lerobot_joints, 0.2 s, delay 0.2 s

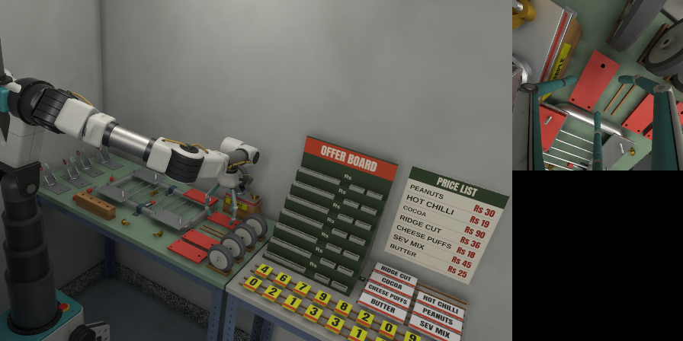R joints 52 70 -62 73 -99 78 1, 502 -520 47, -1 1 -100, -100 0 1, 95, tips 0 -54 200, 46 27 199, -47 27 199. Torso joints 422. Base. Camera -735 -1220 981, 81 38 -45, 49 -86 13
{"j1.pos": 51.7, "j2.pos": 70.1, "j3.pos": -62.2, "j4.pos": 73.0, "j5.pos": -99.4, "j6.pos": 77.7, "j7.pos": 0.8, "grip.pos": 54, "thumb_x.pos": 0.0, "thumb_y.pos": -53.8, "thumb_z.pos": 199.5, "index_x.pos": 46.2, "index_y.pos": 26.6, "index_z.pos": 199.4, "middle_x.pos": -46.9, "middle_y.pos": 26.8, "middle_z.pos": 199.1, "t1.pos": 422.2, "forward.pos": 0.0, "left.pos": 0.0, "turn_left.pos": 0.0}

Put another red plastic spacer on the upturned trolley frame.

{"j1.pos": 51.3, "j2.pos": 70.0, "j3.pos": -62.3, "j4.pos": 72.9, "j5.pos": -99.5, "j6.pos": 77.0, "j7.pos": 0.9, "grip.pos": 54, "thumb_x.pos": 0.0, "thumb_y.pos": -53.7, "thumb_z.pos": 199.5, "index_x.pos": 46.3, "index_y.pos": 26.7, "index_z.pos": 199.4, "middle_x.pos": -47.3, "middle_y.pos": 26.9, "middle_z.pos": 199.1, "t1.pos": 422.2, "forward.pos": 0.2, "left.pos": -0.1, "turn_left.pos": 0.0}
